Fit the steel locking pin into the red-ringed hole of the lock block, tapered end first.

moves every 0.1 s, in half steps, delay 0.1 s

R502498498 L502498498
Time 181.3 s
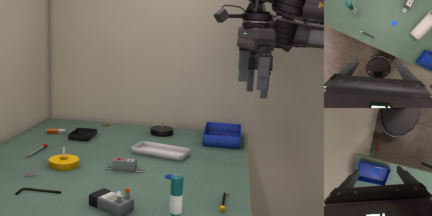C512 R576562613500600500516500401110e662516614 L550539512500600500483500599110e638501500

B502502500
B507506501
B514512501
B521519502
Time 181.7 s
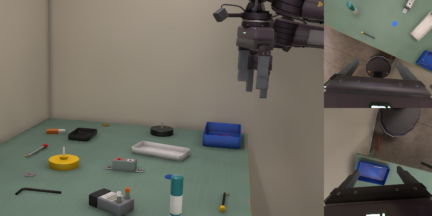C512 R575562611500600499517499401110e661516613 L549538510500600500483500599110e637501499

B527525503
B533530503
B538534504
B542538504
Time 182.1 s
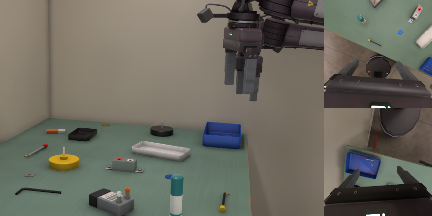C512 R563562596500600500517500402110e651516600 L538539494500600500482500598110e628501486

B545541504
B547544504
B549545505
B549545505
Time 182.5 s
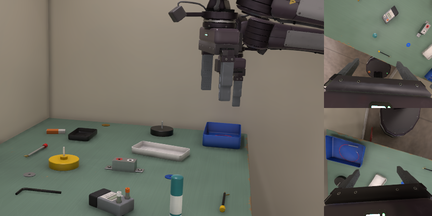C512 R546562573501600500519500402110e634516579 L522539471500600500481500598110e612501465

B549544505
B547543505
B545541505
B541538504
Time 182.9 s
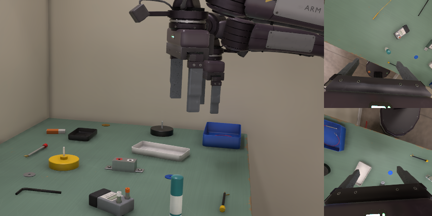C512 R528562548501600500520500402110e616516555 L506539445500600500479500598110e596501441

B537534503
B532529503
B527524503
B521518502
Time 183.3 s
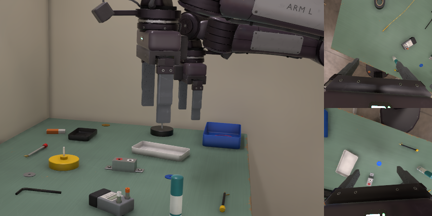C512 R515562529501600500521500402110e603516536 L494539426500600500478500598110e584501422

B514512501
B507506501
hold
hold
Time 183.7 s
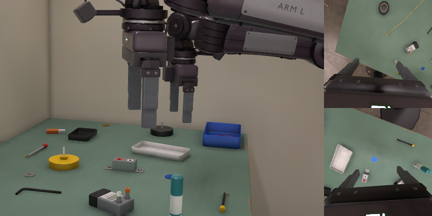C512 R511562523501600500522500402110e597516529 L490539420500600500478500598110e579501414

hold
L500500498
hold
hold
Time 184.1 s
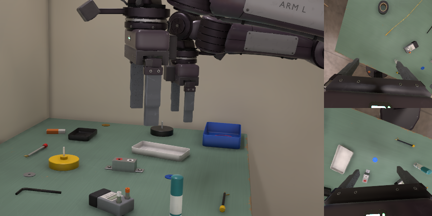C512 R511562524500600500522500402110e597516529 L490538421500600500478500598110e579501415

hold
hold
R504498501500500500493
R508500508500496500500
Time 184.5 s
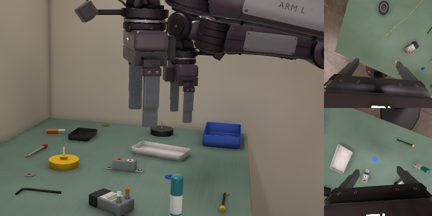C512 R511562523501600500522500402110e597516529 L490539421500600500478500598110e578501414

R514504520498492502485
R523510536498486502500
R532514550497482503481
R541516566495476503500
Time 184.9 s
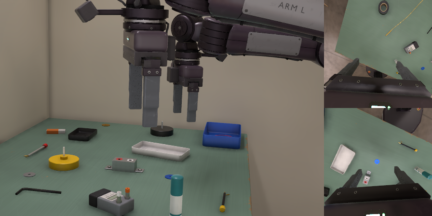C512 R514563530500600498529498404089e600516527 L490539421500600500478500598110e578501414

R548520578493472503492
R551522583493470503500
R551524583495470503493
R551522583495470503500
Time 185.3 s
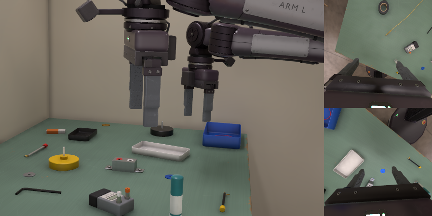C512 R524568547499600492549494413074e606516516 L490539421500600500478500598110e578501414

R551520583495468503492
R551520583495468503500
R553518583493468503492
R553516585493468505500
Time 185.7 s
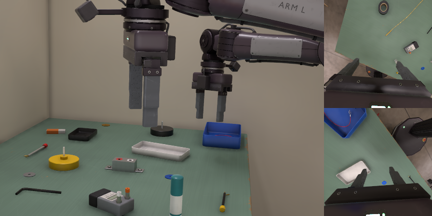C512 R535573566499599487569491428059e601516510 L490539421500600500478500598110e578501414

R553514585495468505492
R553514585495468503500
R553514583495468503486
R552514581493468503500
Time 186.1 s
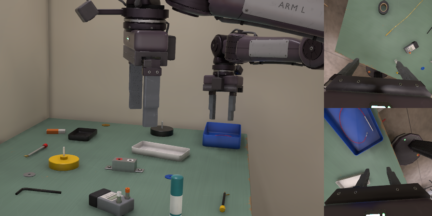C512 R546577585500598481585490447043e593516516 L490539421500600500478500598110e578501414

R549518576493468503489
R542522569495468503500
R538524558495468505500
R533522546495472503500
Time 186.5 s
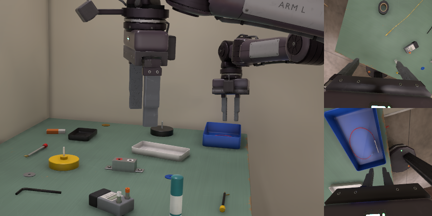C512 R556582601503597476595490471025e589515530 L490539421500600500478500598110e578501414

R525520536495476503500
R520516523498484502500
R512510513500490502500
R507502506
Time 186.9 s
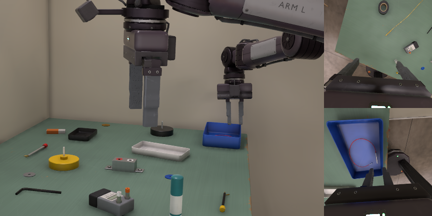C512 R561587608505596473599491487025e588513540 L490539421500600500478500598110e578501414

R504498501
R502498498
hold
L502498498
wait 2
R504496499
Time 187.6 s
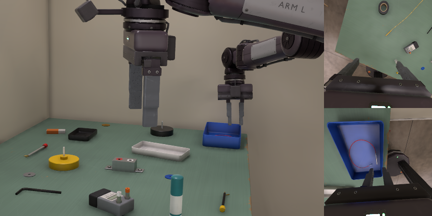C512 R561587609505596473599492488025e588512541 L490539421500600500478500598110e578501414

hold
hold
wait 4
R500504498500500498488
R498512500
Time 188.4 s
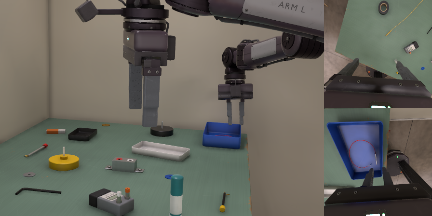C512 R561587609505596473599492488025e588512541 L490539421500600500478500598110e578501414

R498522502500498498500
R498530502500498498500
R500536500500500498500
R502536500
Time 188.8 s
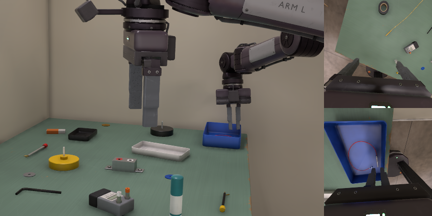C512 R560592609507596473599490489013e588511544 L490539421500600500478500598110e578501414

R502530498
R502524498
R504518499
R504510499
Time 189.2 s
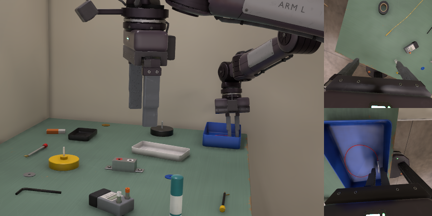C512 R560599609507596473599489488013e587510547 L490539421500600500478500598110e578501414

R502506498
hold
R502502498
hold
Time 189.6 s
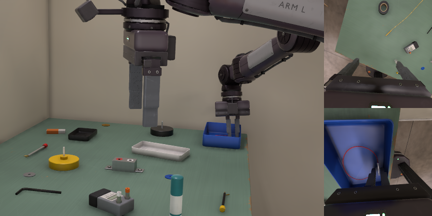C512 R560601610507596473599489488013e587509548 L490539421500600500478500598110e578501414

hold
R502500498500500500487
hold
hold
hold
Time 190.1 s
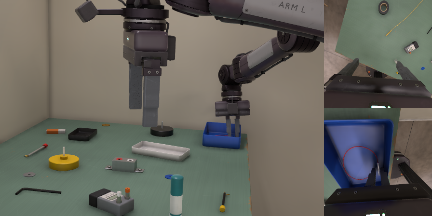C512 R560601610507596473599489488009e587509548 L490539421500600500478500598110e578501414

hold
hold
hold
R501488496
R499474496
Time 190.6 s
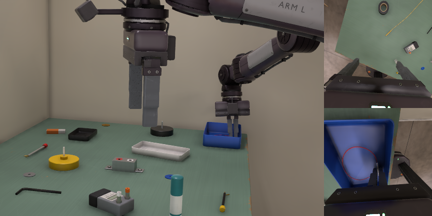C512 R561601610507596473599489488005e587509548 L490539421500600500478500598110e578501414

R494456499502498502500
R491444496503496505500
R485432493508492508500
R478426489512486511500
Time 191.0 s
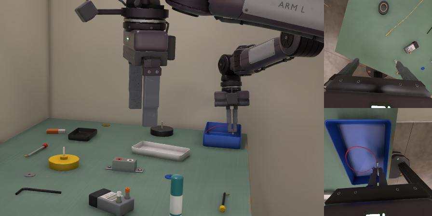C512 R558591609506597476599492490005e588512543 L490539421500600500478500598110e578501414

R470424487515482516500
R467426484518478520500
R463430482520478521500
R459436481520478521500
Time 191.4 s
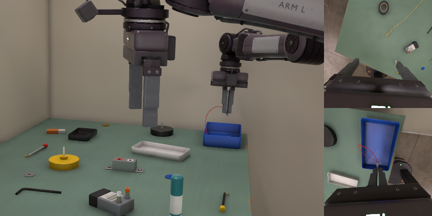C512 R552575606496599489600505505005e588515530 L490539421500600500478500598110e578501414

R452444477520476521500
R447456472520476521500
R438468464520478521500
R433476459520478521500
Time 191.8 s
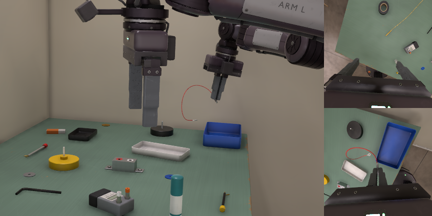C512 R540564601481598502596518524005e585515518 L490539421500600500478500598110e578501414

R431480458520476521500e508498463
R431482458520476521500e518500473
R431482458520478523500e533504483
R432482456520478523500e545506492
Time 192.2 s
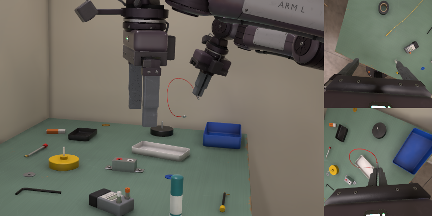C512 R524560592465593512586526543005e587515509 L490539421500600500478500598110e578501414

R434484455520476521500e560506507
R436488455520476521500e566504517
R440496456520476523500e572502528
R446504455520478523500e569500532
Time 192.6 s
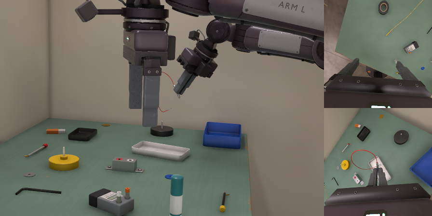C512 R509557582449584518572531562005e599516510 L490539421500600500478500598110e578501414

R453512455522478521500e564496535
R455516453522476521500e550494532
R455518453522476521500e533494526
R455518455521478523500e525494536
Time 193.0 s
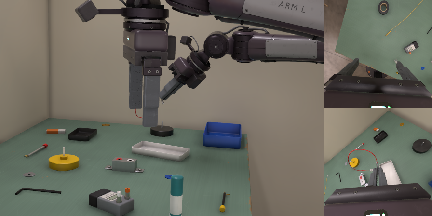C512 R498560572433571520555530578005e613515517 L490539421500600500478500598110e578501414

R457518456520478523500e522494550
R459520456520478521500e512494558
R462524459522478521500e501492560
R469528464522478521500e491492557
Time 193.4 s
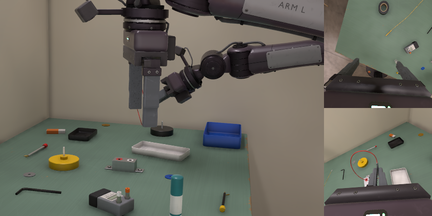C512 R488565562419556517536525590005e617514526 L490539421500600500478500598110e578501414

R474534470520476521500e481496549
R479542473520476519500e471496547
R483548476522478521500e463494549
R488548481520478521500e452494543
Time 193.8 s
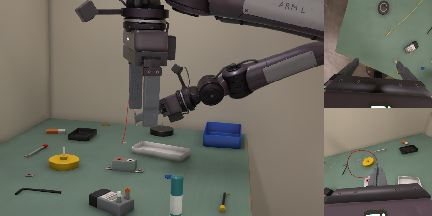C512 R482574555409540509516514598005e614513537 L490539421500600500478500598110e578501414

R491544484518480518500e448496530
R493536486515484516500e449498519
R496524489510488510500e459500509
R498512491507492506500e470500504
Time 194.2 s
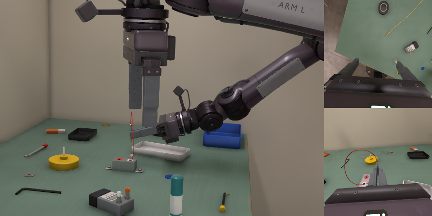C512 R479583552404527500501502600005e604512545 L490539421500600500478500598110e578501414

Re484502500
R502500498
R502500498500500500500
R502498498
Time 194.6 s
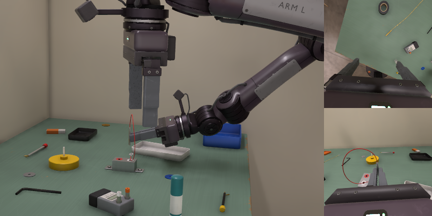C512 R479585552403526499499500600005e601512545 L490539421500600500478500598110e578501414

hold
hold
hold
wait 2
R499498485
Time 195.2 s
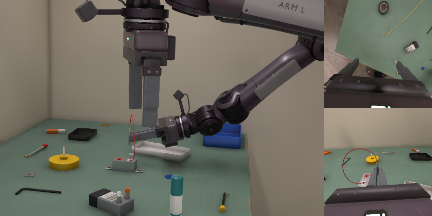C512 R479585552403526499499500600005e601512545 L490539421500600500478500598110e578501414

R494498470
R488500454500500502500e480504487
R485504449e473506484
R486512460
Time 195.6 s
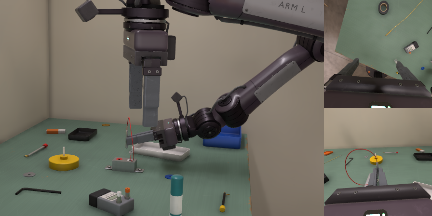C512 R476585544403525498498500600005e599512543 L490539421500600500478500598110e578501414

R489520475
R495520487
R497512493
hold
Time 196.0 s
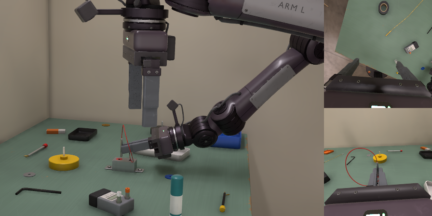C512 R474589540403525499499500600005e594514539 L490539421500600500478500598110e578501414

hold
hold
R502498500
hold
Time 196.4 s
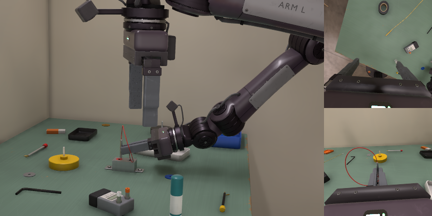C512 R474590540403525499499500600005e593514538 L490539421500600500478500598110e578501414

hold
hold
R500498498
R498500498
